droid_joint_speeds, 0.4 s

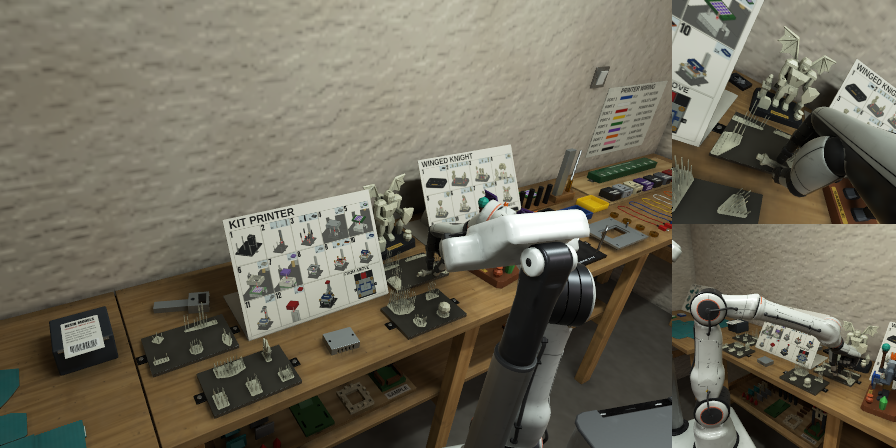R joints 19 -3 112 22 44 -54, 609 -79 51, 8 9 -99, 99 9 9, 0, tips 21 50 176, 23 78 178, 9 64 90, -14 60 80, -31 59 72. Torso joints 246. Base. Camera -433 507 853, 83 -22 -51, -22 -97 6

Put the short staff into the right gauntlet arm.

[0.30, 0.09, -0.09, 0.22, 0.56, -1.04, 1.00, 0.000, 0.000, 0.000, 0.000, 0.000, 0.000, 0.000, 0.000, 0.000, 0.000, 0.000, 0.000, 0.000, 0.000, 0.000, 0.000, 0.000, 0.000, 0.000]
